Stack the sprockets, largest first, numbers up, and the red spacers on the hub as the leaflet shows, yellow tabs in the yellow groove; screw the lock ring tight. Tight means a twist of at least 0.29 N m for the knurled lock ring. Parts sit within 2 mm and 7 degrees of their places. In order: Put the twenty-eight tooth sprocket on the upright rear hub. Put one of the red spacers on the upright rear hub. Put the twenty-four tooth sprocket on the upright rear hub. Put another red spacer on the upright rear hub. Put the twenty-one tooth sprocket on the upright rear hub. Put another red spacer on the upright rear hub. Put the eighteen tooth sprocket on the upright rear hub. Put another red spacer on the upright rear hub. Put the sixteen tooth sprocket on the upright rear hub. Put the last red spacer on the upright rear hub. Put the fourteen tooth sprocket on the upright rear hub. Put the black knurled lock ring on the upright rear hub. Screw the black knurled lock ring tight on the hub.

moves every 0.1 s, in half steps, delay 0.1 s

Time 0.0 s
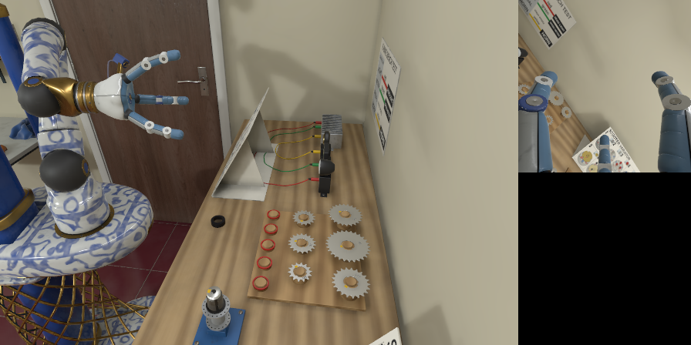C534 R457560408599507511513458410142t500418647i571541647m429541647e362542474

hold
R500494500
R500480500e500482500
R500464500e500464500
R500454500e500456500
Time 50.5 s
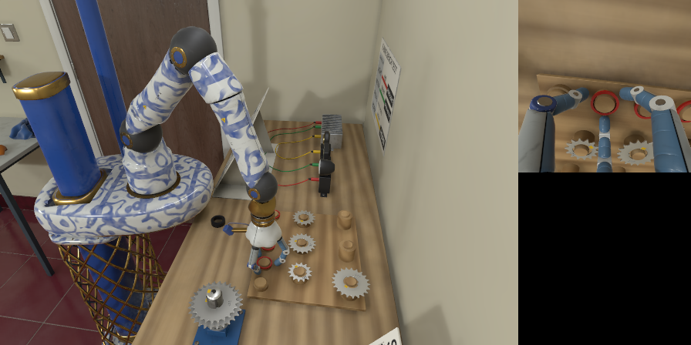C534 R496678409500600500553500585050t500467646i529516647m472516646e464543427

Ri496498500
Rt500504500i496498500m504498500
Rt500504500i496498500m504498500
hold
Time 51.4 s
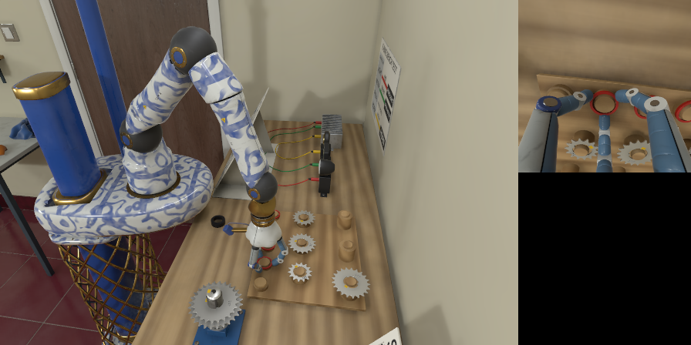C534 R496678409500600500553500585037t500473646i523513646m477513645e464543427

R500496500
R500492500m520489491
R500486500t500516494
R500480500
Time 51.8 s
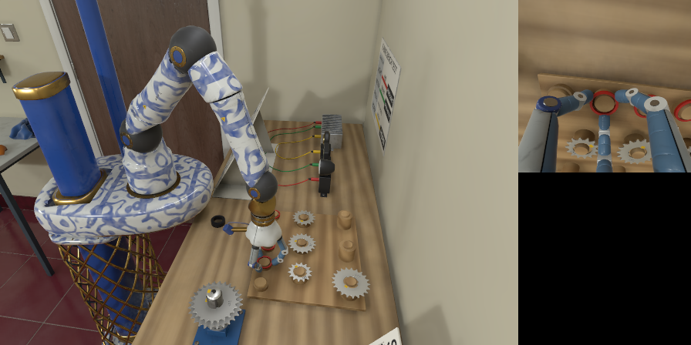C534 R496676409500600500553500585037t500473646i523513646m478513646e463542428

R500472500
R497462499
R496444493
R490428484
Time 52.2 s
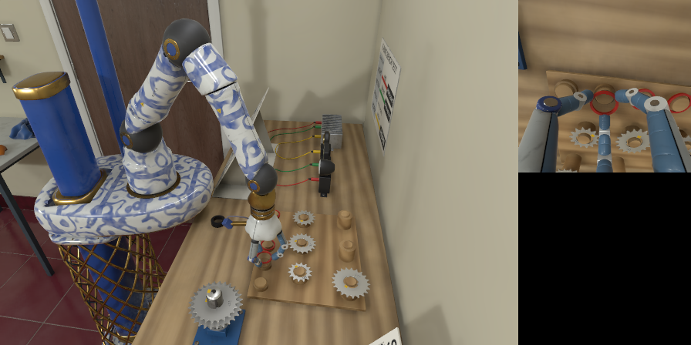C534 R496668408500600500553500585037t500473646i523513646m478513646e458537430

R480426467
R470430449
R463440436
R459448430
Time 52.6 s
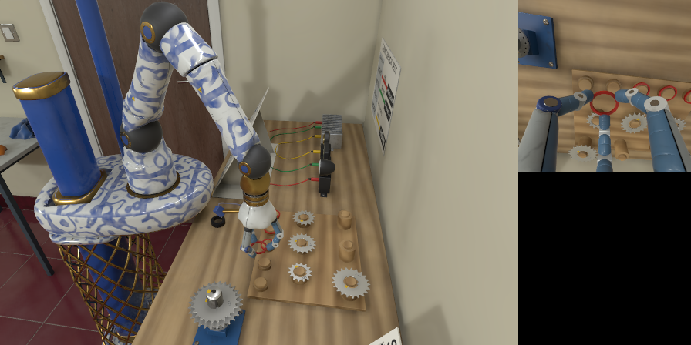C534 R490653398500600500553500585037t500473646i523513646m478513646e446530431

R456456428
R456460426
R454466423
R454472421
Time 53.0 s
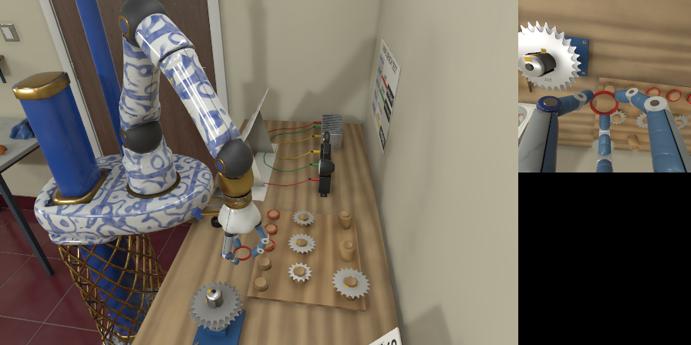C534 R481644382500600500553500585037t500473646i523513646m478513646e439529428

R453484419
R454496421
R464514438
R476530462
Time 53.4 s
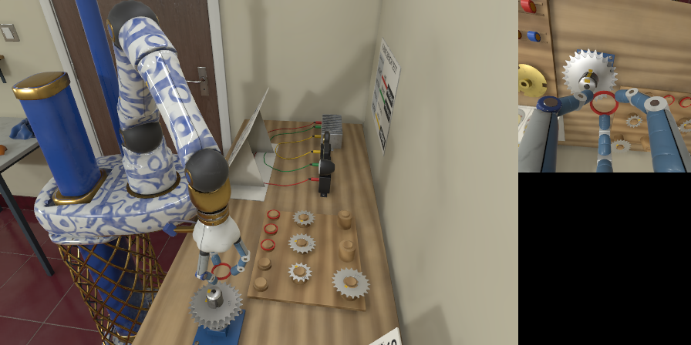C534 R471643366500600501553499585037t500473646i523513646m478513646e437531421

R489530480
R498520494
R500510500
hold
